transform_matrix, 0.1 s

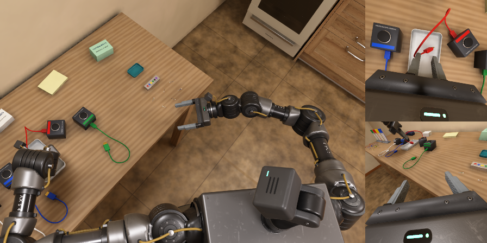R 514 143 97, 0 94 -34, 100 0 0, 92. L 378 670 75, 39 33 -86, 64 -77 0, 28. Camera -19 357 1172, 42 -18 -89, -12 -98 15
right matrix: -0.001 1.000 0.004 0.514 0.342 -0.003 0.940 0.143 0.940 0.003 -0.342 0.097; gripper: 0.092
left matrix: 0.661 0.640 0.393 0.378 0.551 -0.768 0.326 0.670 0.510 0.001 -0.860 0.075; gripper: 0.028

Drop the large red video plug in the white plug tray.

right matrix: -0.002 1.000 0.004 0.513 0.341 -0.003 0.940 0.143 0.940 0.003 -0.341 0.097
left matrix: 0.646 0.644 0.409 0.362 0.545 -0.765 0.343 0.657 0.534 0.001 -0.845 0.115
